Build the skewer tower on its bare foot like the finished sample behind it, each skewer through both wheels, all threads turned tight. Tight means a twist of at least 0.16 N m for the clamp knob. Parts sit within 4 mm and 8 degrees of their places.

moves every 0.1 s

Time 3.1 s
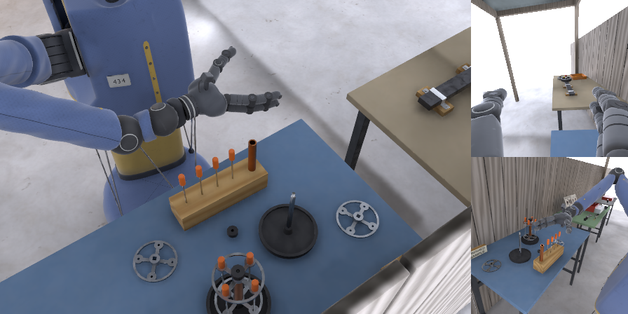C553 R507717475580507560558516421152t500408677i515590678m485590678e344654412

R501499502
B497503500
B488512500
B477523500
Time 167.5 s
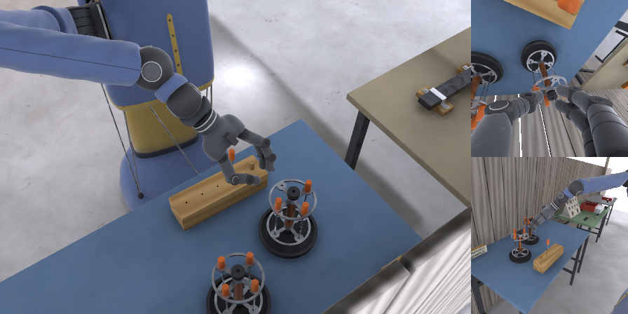C553 R509740420562576480561469573021t500478677i515521678m485521678e349654446

R469498545500508502500e479486517
R470498545500508502500e482485518
R472498544500508502500e485484519
R477502537500507502500e490487515
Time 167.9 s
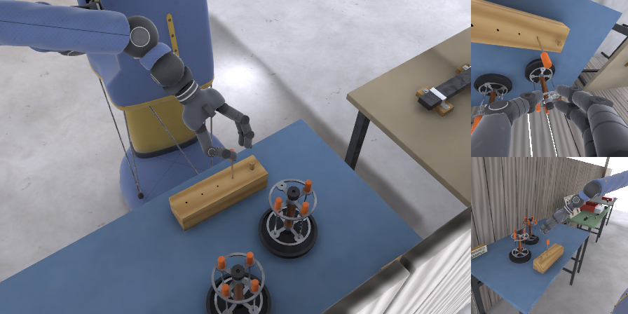C553 R498740436559576474569470566022t500477677i515522678m485522678e341647454

R484507527500505501500e496492509
R494513514500503501500e502499500
R500515505e506504494
R503510501e504505494
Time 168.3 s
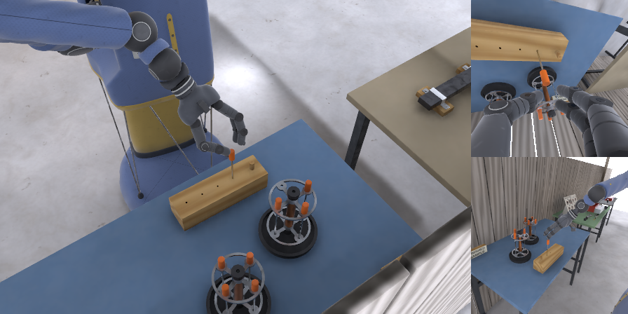C553 R494746443556577470572471562022t500477677i515522678m485522678e342645456

hold
R500499502
hold
hold
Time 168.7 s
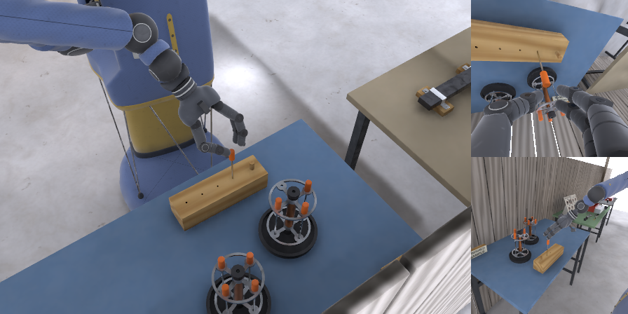C553 R494746443556577471572471563022t500477677i515522678m485522678e342645455

hold
R501506501
R500513501
R500515501
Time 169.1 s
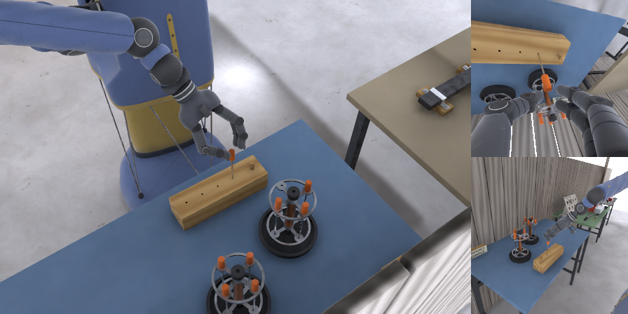C553 R494750443556577471572471563022t500477677i515522678m485522678e343647454

R500513501
R500507502
hold
hold
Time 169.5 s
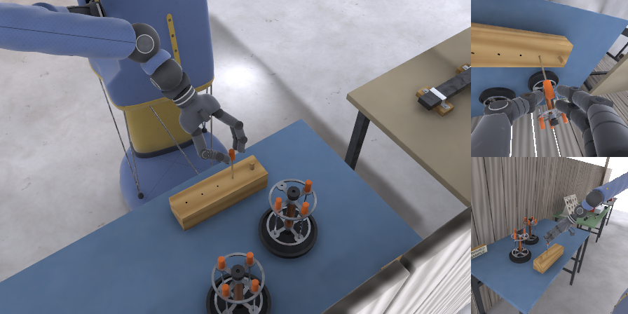C553 R493753443556577471572471563022t500477677i515522678m485522678e344649452

Rt500505500i500496500m500495500
R501499501i500495500
Rt500506500i500495500m500494500
Rt500506500i500495500m500494500
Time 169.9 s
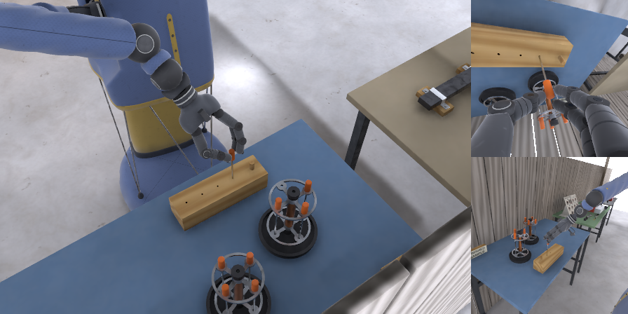C553 R493753443556577471572471563012t500483677i515517678m485517678e344649452

Rt500505500i500495500m500494500
Rt500501500i500499500m500494500
Rm500494499
Rt500502499i500498499m500498499
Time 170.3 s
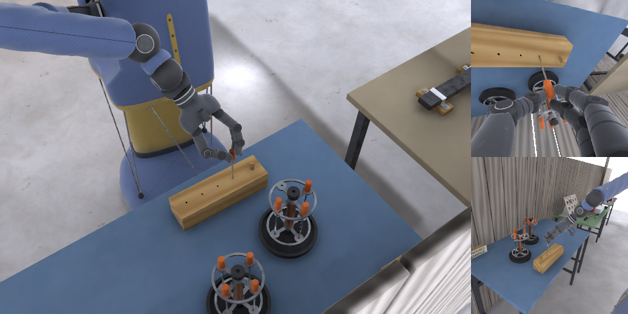C553 R493753443556577471572471563007t500484677i515517679m485510678e344649452

Rt500506498i500495498m500499499
Rt500508497i500493498m500497499
R501497501t500510496i500492497m500496498
R501487501i500491497e494496506
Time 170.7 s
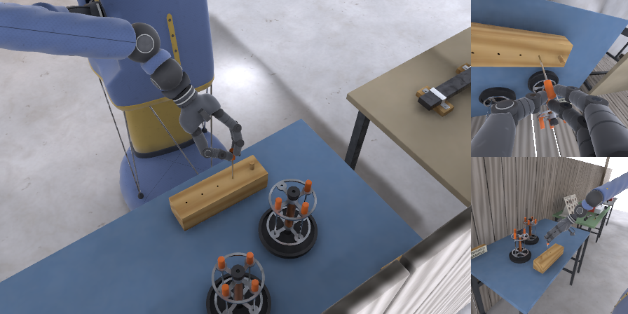C553 R493753443556577471572471563003t500486676i515516679m485507677e344649452

R501475501t500507497e491492511
R500466502e488490512
R500465502e488491511
R500468501e490492511
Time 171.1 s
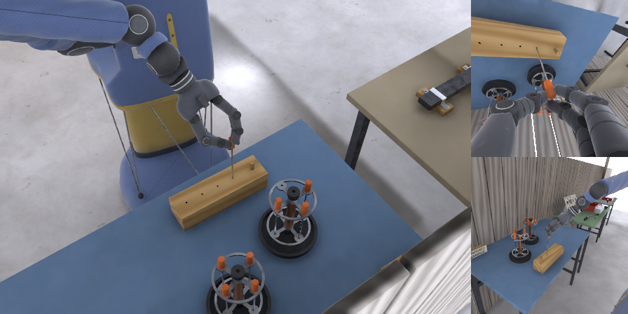C553 R493739443557577471572471563002t500487676i515516679m485506676e340644458

R501473501e492494509
R501483501e494497505
R501493501
hold
hold
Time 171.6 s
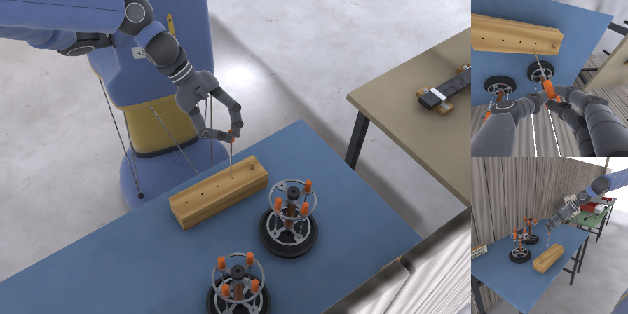C553 R493733443556577471572471563002t500487676i515517679m485506676e338642461

R509491496500501500500t500506498i500492497
R517482489t500505498m500501500
R526475482501501499500i500493498m500501501e517496499
R531470478501502499500t500504499
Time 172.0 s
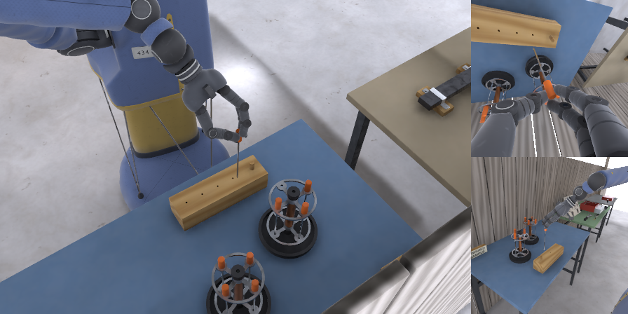C553 R500727438556577471573470561002t500487676i515517679m485506676e343640461

R534466475501502499500m500501501
R535465475501502499500e528494500
R534464475501503499500e530493502
R534464476e530494502
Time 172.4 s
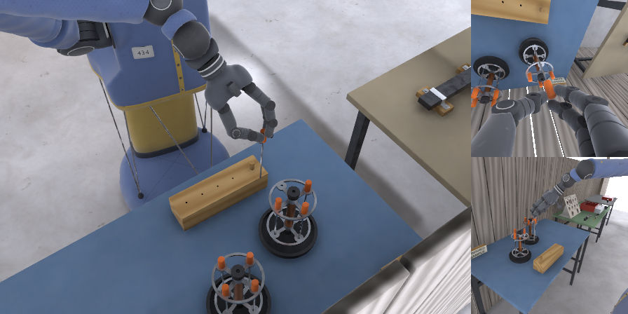C553 R514713426556578471575468558003t500486677i515517679m485507677e356636461

R530471479500502499500t500504498m500501500e528497500
R525480482500502499500e524499499
R515495490500501499500e514503495
R507508497e505506493
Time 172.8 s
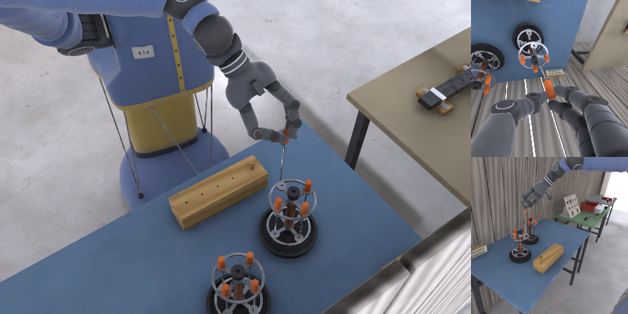C553 R524705418556578471576467556003t500486677i515517679m485508677e366635461

R502509500
hold
hold
hold
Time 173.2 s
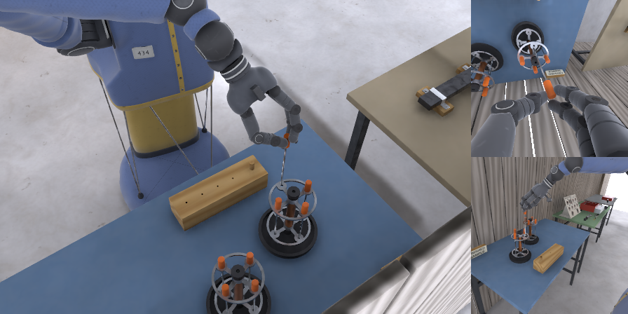C553 R525708418556577470576467556003t500486677i515517679m485508677e366636460

hold
hold
R501501502
R501502503500500499500
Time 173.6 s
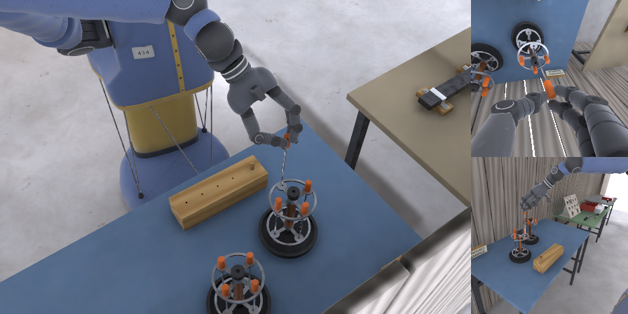C553 R525708418556577470576467556003t500486677i515517679m485508677e367636460

R501503503
R501503502
R501503502
R501502502
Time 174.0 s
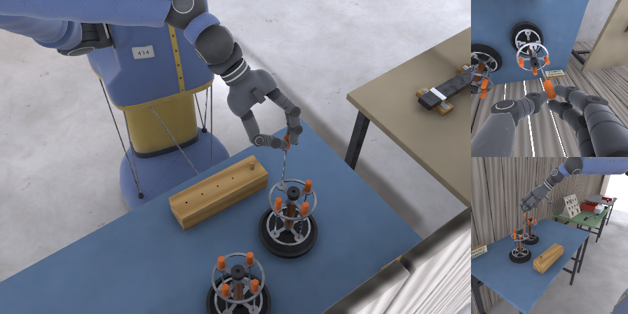C553 R525710418557577470575466556003t500486677i515517679m485508677e366637459

R501502502
R501503502
R500503501
R500503501
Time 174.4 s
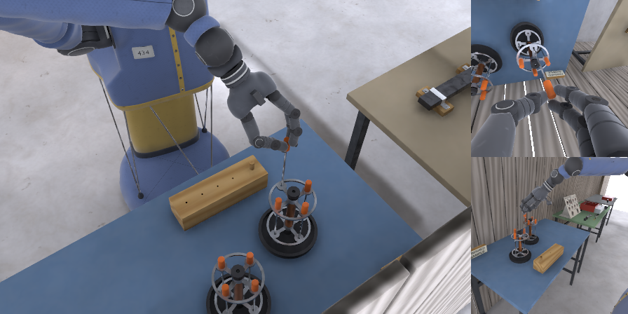C553 R525711418557577470575466556003t500486677i515517679m485508677e366638458

hold
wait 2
R501499502
R501501502
R501510502
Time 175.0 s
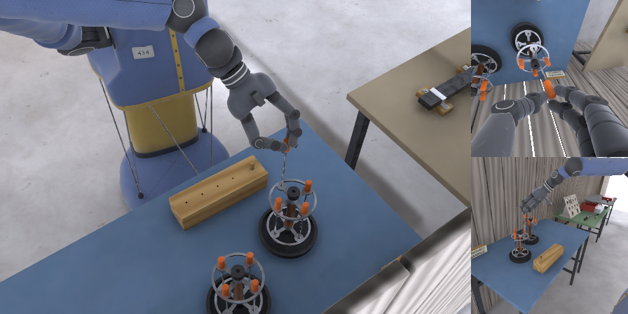C553 R525712418557577470575466556003t500486677i515517679m485508677e366638458

R501520502e501508492
R500528501e502510490
R500529501e502511488
R500530502e502512487
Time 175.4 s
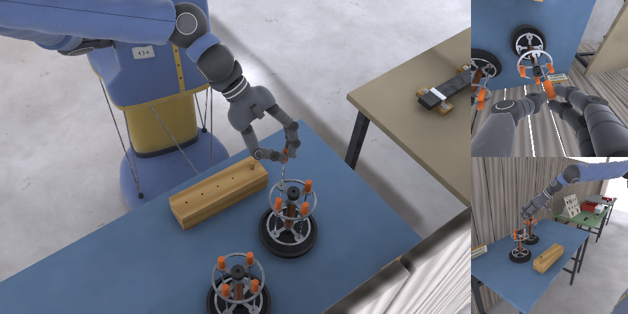C553 R525723418557577470575466556003t500486677i515517679m485508677e367642454

R501531502e503513487
R501532502e504515487
R500530502e504514487
R500525501e503512489
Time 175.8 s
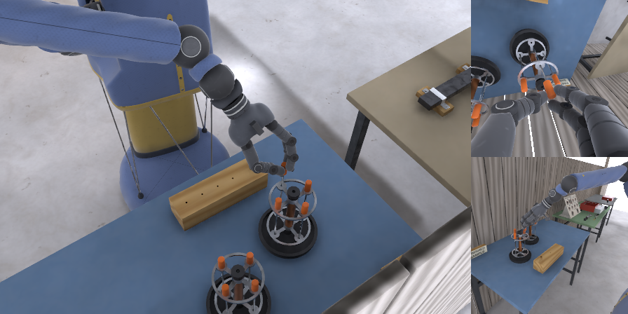C553 R525735418557577470575466556003t500486677i515517679m485508677e369647450

R500518501
R501509502
hold
hold
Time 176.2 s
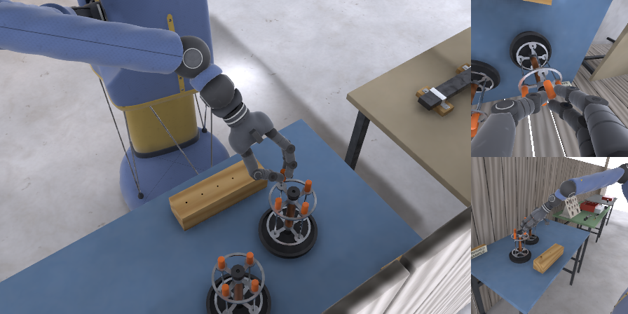C553 R525742418557577470575466556003t500486677i515517679m485508677e369649448

hold
R500500501
R500501501
R501502501
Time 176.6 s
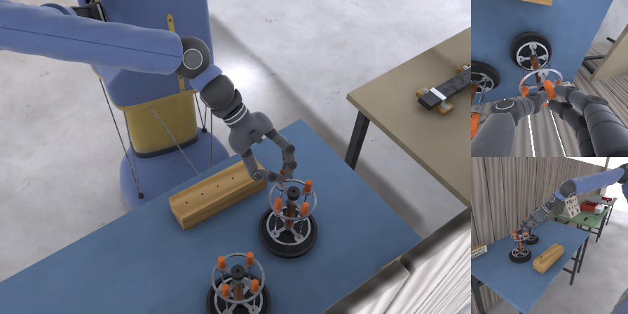C553 R525743418557577470575466556003t500486677i515517679m485508677e369649448

R501503502
R501504502
R501504502
R501504501
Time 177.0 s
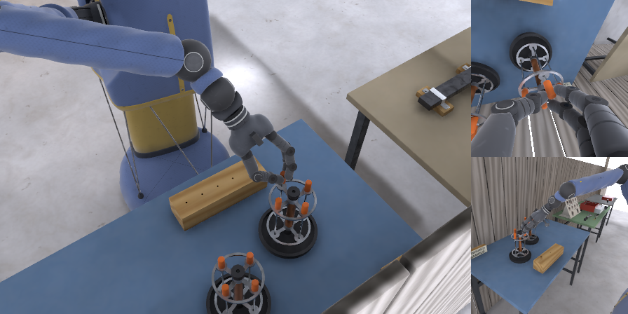C553 R525745418557577470575466556003t500486677i515517679m485508677e370650447

R500504501
R500504502
R500504502
R501504502
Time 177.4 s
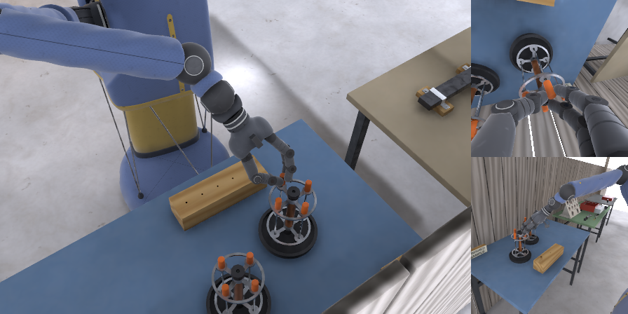C553 R525747418557577470575466556003t500486677i515517679m485508677e370651446

R501504501
R501504501
R500504502
R500503502
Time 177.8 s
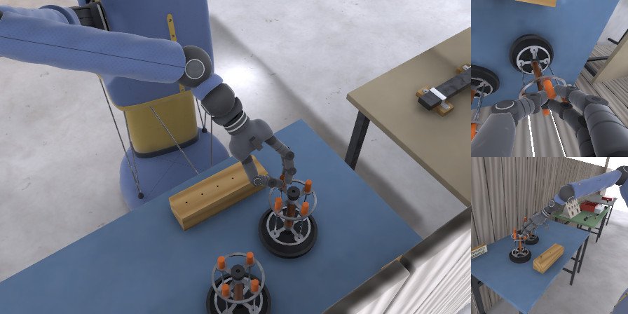C553 R525749418557577470575466556003t500486677i515517679m485508677e370652445

hold
hold
hold
Rt500502500i500496499
Rt500501500i500499500
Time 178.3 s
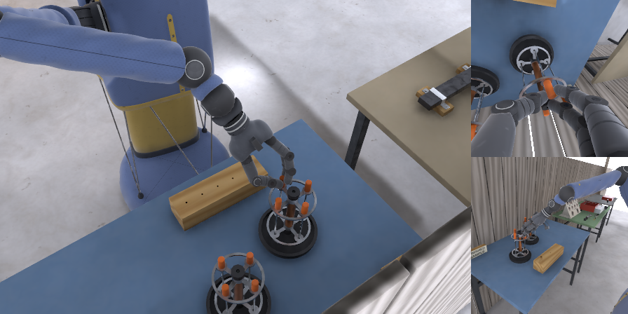C553 R525750418557577470575466556004t500486677i515517679m485508677e370652445

Rt500498500i500502500m500502500
Rt500497500i500503500m500503500
Rt500496499i500504499m500505500
Rt500495500i500504500m500508501
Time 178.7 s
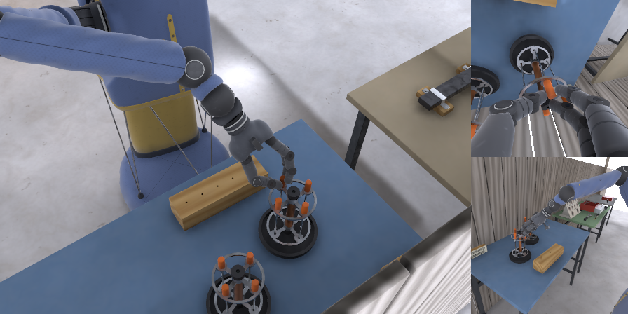C553 R525749418557577470575466556008t500484677i515519679m485510677e370652445

Ri500501499m500507501
Ri500498499m500506501
R500494503t500497500i500500499m500505501e499497502
R499486507e497493506
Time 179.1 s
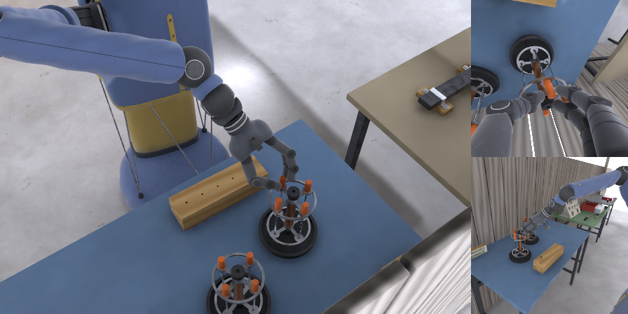C553 R525749418557577470575466556017t500479677i515520678m485518678e370652445

R496477511i500501500m500503500e492490508
R491472513e487489510
R485468514e480488512
R478467515e473488513
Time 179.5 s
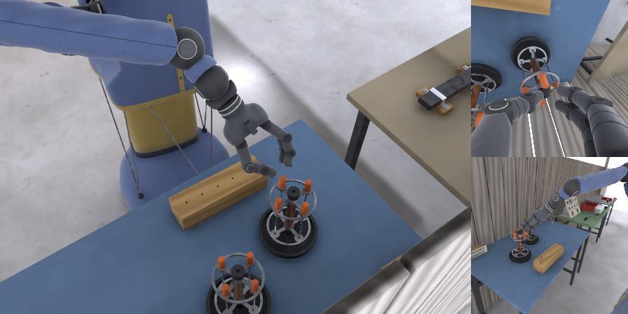C553 R522740422557577470575466556021t500478677i515521678m485521678e365646451

R475468515t500492500i500508500m500508500e471489513
R477471514t500488500i500512500m500512500e472491512
R482477512e478494510
R487482508e483496508
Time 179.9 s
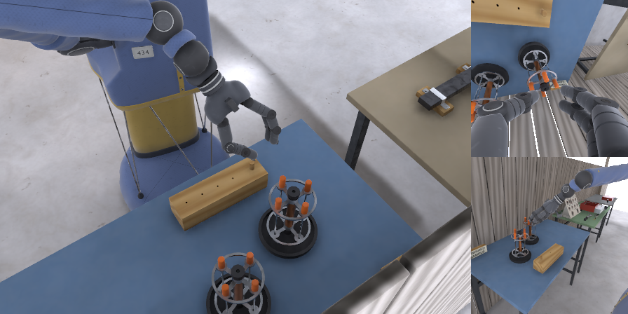C553 R511726429557576470575466556041t500468677i515531678m485531678e353641457

R492489505
hold
R500499502
hold
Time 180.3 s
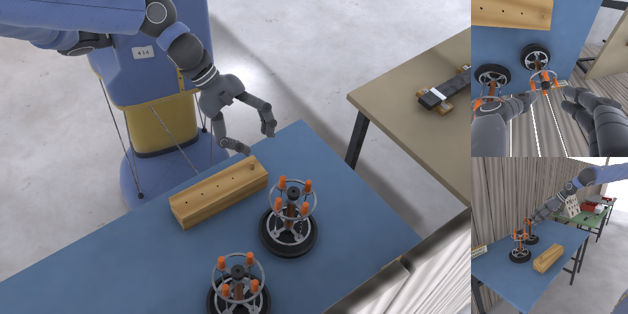C553 R508724430557577470575466556045t500466677i515533678m485533678e351640458

hold
hold
hold
hold
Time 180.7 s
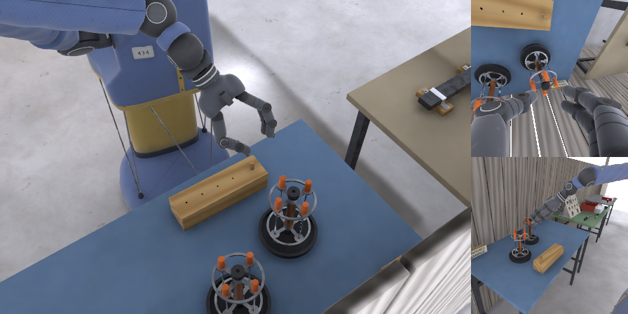C553 R508724430557577470575466556045t500466677i515533678m485533678e351640458

hold
hold
hold
hold
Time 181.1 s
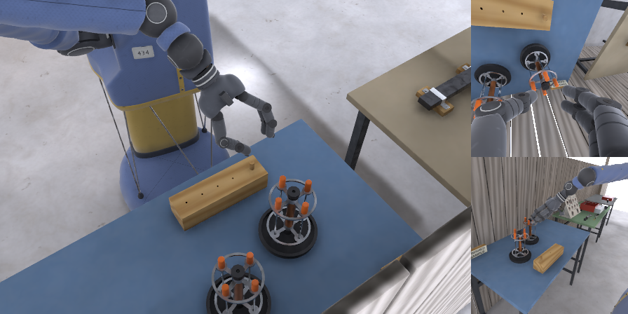C553 R508724430557577470575466556045t500466677i515533678m485533678e351640458

done
